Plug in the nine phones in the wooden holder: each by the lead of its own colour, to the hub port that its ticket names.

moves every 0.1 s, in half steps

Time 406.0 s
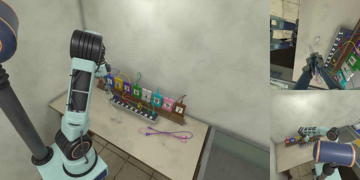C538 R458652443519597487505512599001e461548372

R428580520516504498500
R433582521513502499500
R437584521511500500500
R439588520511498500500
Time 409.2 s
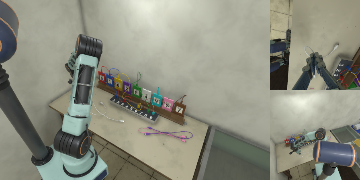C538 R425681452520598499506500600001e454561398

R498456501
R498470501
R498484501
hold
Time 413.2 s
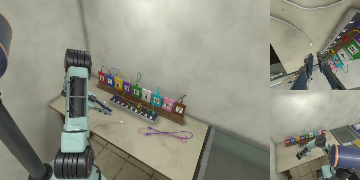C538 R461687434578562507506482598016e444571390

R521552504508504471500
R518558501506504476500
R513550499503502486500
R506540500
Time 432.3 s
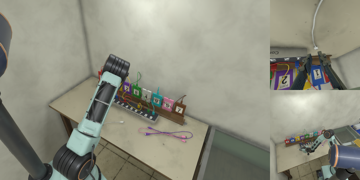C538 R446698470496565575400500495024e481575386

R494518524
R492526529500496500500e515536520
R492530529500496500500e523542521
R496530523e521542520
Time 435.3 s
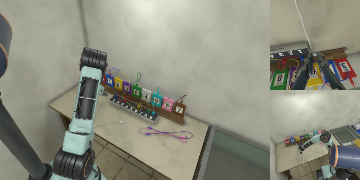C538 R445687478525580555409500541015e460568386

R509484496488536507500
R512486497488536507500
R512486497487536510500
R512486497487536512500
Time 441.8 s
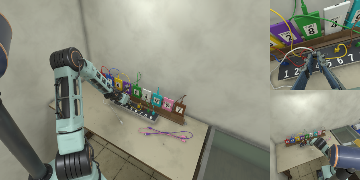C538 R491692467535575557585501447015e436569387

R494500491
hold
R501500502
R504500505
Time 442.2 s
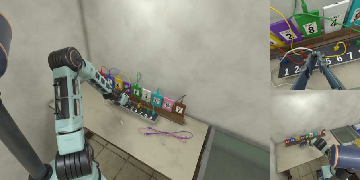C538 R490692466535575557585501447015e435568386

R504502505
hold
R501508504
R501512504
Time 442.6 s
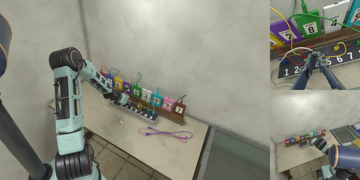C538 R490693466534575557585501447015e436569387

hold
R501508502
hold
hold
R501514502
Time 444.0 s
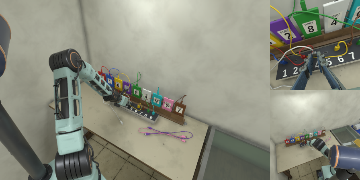C538 R491695467535573558585501447015e435571389

R501504502
R503500501
hold
R500500500
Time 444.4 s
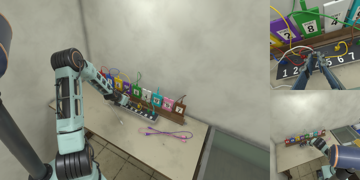C538 R491695467534575557585501447015e436570388

hold
hold
R500500500500500500510
R500500500500500500508
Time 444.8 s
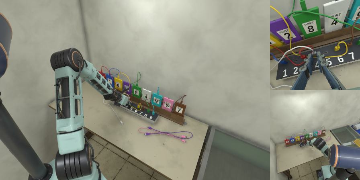C538 R491694467534575557585501447017e436570388

hold
hold
hold
hold
R494488491500500500497
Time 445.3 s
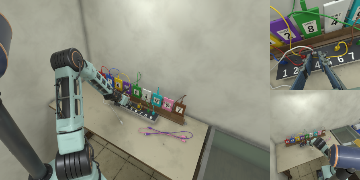C538 R491694467534575557585501447023e436570388

R488476481
R484466472494494502500
R481468469488490507500
R485474474480484510500
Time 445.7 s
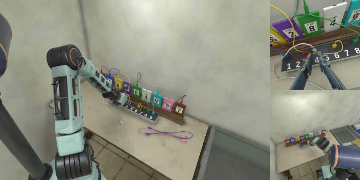C538 R487688462531578555587501450020e439562380

R489480478475480512500
R494482485473478513500
R496484489472476511500
R494486490472476511500
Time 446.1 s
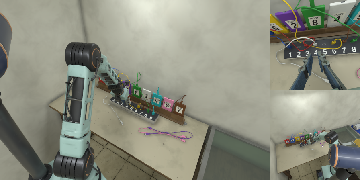C538 R485685458516590542593500465020e460556372

R492490490470476512500
R492494490470478510500
R492496490471478507500
R489498489471478507500
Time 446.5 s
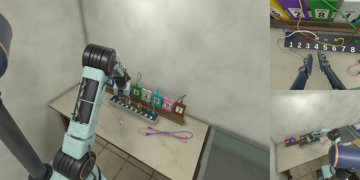C538 R483683455504597522598500481020e471559372

R490498491470476506500
R493500492469478504500
R490500491468478502500
R490500491470478499500
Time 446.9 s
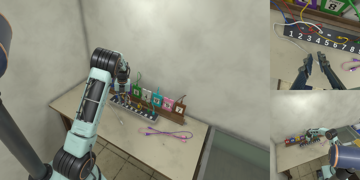C538 R481683453499600499600501499020e474566380

R488502492470478499500
R488502492469478497500
R488504492468478496500
R488506492470478495500
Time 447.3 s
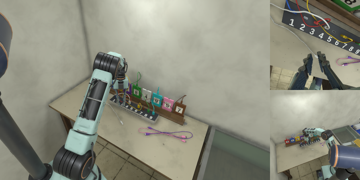C538 R479683452503597476599500515020e472575390

R487508490469478493500
R487508490468476491500
R487510490470476490500
R487514488472478490500
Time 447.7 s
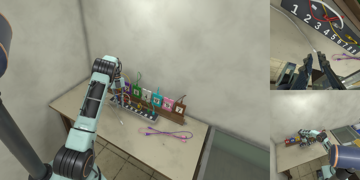C538 R476685450515589457594500533020e466586400

R487516488472478490500
R489520489471478488500
R491524489472478485500
R492528490475480486500
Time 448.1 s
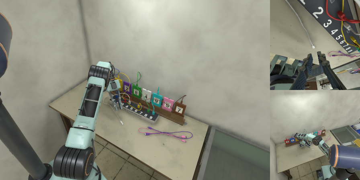C538 R473689447531576443588500548020e458599407

R494530491480484489500
R501534491488490492500
R503536492494494496500
R503524497
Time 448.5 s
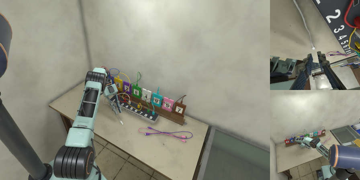C538 R473696445541567438583500556020e453609410

hold
hold
hold
R507506486503502501500
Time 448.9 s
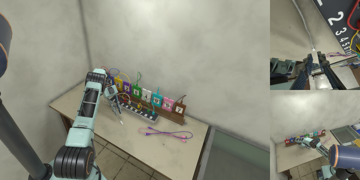C538 R473697445541567439583500556020e453609411

R515514472505504502500
R520522464506506504500
R520528464506506504500
R515530472505504502500
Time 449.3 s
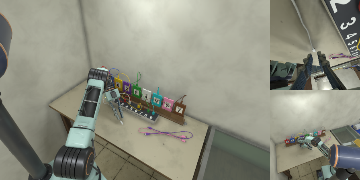C538 R477702438538570440585500553020e458602408

R508528482
R503524492
R503516497
R504508499
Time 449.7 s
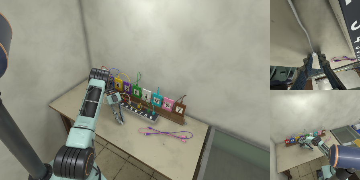C538 R478707436537571440585499552020e459603408

hold
hold
R500502500500500500480
hold
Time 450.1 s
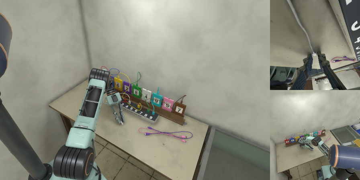C538 R478707435537571440585500552018e459603408

hold
R502502499
hold
hold
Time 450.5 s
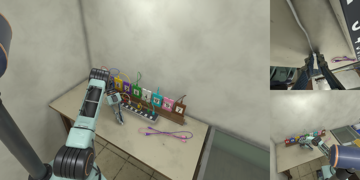C538 R478707435537571440585500552011e459603408

hold
hold
R503480501
R503456503
R505430502503504503500e515452479
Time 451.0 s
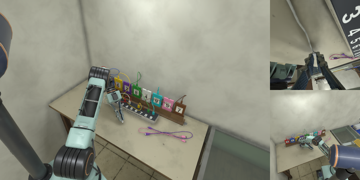C538 R479701436536572441585499552011e459600407

R505414502506506504500e520440470
R508400503511510506500
R507394501514514509500
R510392503519516510500
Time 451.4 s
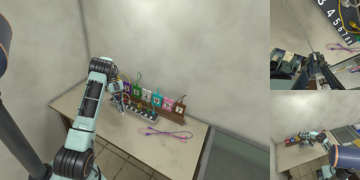C538 R480679437527579446590500545011e464584399

R512390502522518511500
R512392504523520510500
R516396507526522511500
R519402510528522510500
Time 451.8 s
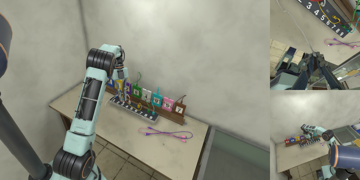C538 R483656438513590459595500530011e468568384

R522406511529522508500
R525410514531522507500
R526418517530522505500
R530424522532522504500
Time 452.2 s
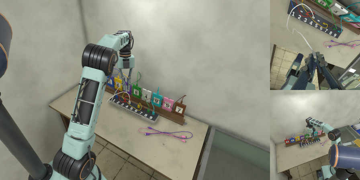C538 R489637442503598480599500514011e470558371

R533428523531522503500
R536430526531522503500
R539436532530522501500
R542442535532522498500
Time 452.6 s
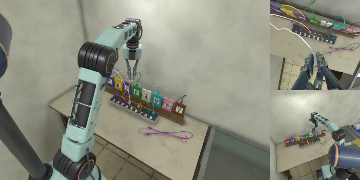C538 R497622448500600503600500497011e471553362

R545446536533520495500
R546450540533520495500
R550456544531522496500
R554468549530522494500
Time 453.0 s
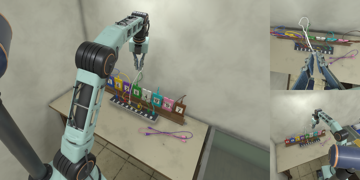C538 R507612457505596526598500481011e471551358

R560482553531522492500
R558512554533522491500
R552544550532522489500
R539576538530522488500
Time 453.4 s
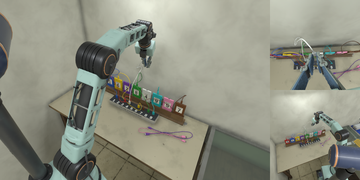C538 R520617469517587546593500464011e471551357

R523596525529520486500
R510606513525518488500
R502612506522518489500
R497612503517514489500
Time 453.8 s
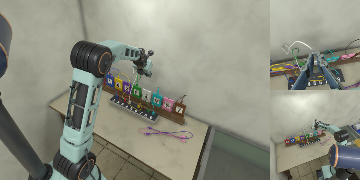C538 R522639471531576557587501451011e468550357

R494612500513512490500
R494600500509508494500
R496580500506502498500
R499558498502500499500
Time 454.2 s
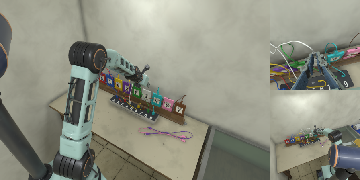C538 R522658471537571561585501448011e463554367

R500540500
R498520501
hold
R499502498
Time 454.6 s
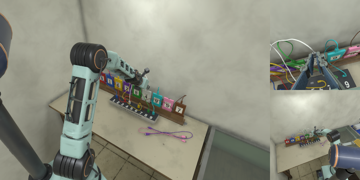C538 R522662471537571561585501448011e462556371

hold
hold
hold
R497508503
R496516506
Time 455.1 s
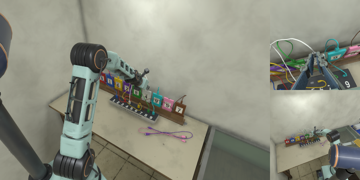C538 R521663472537571560585501448011e462556371

R498518505
R499514503
R500514500
R499514498
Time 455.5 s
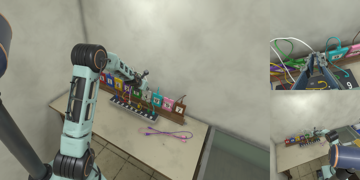C538 R521666473537570561585501448011e462558374

R499512498
hold
hold
hold
R499514498
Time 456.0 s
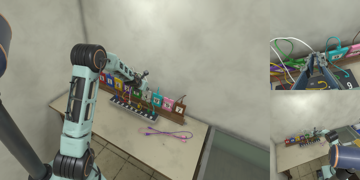C538 R521666472537570561585501448011e461558374

R499518498
R499524496
R497528497
R497526499
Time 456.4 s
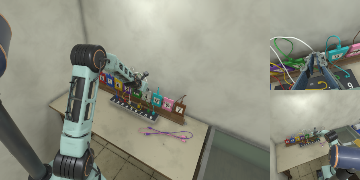C538 R521667472537569562585501448011e461559375

R497526499
hold
R497524499
R497516499
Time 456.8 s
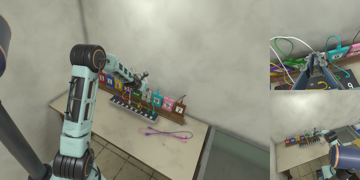C538 R521667472538569562585501447011e460559376

R497508499
R500504500
R500500500
hold
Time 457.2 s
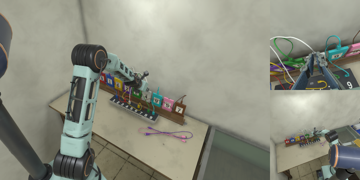C538 R521667472537571561585501448011e462558374

hold
R500494500
R500488500
R501482502
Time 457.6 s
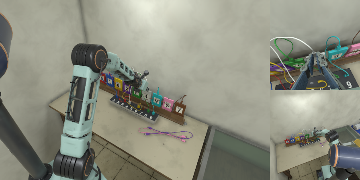C538 R521666472537571560585501448011e462558374

R500484500
R500490500
hold
R500496500
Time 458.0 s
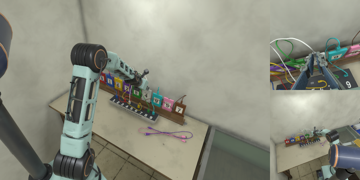C538 R521664472537571560585501448011e462557372

hold
hold
R500500500
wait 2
R500500500502500499500
R500502500
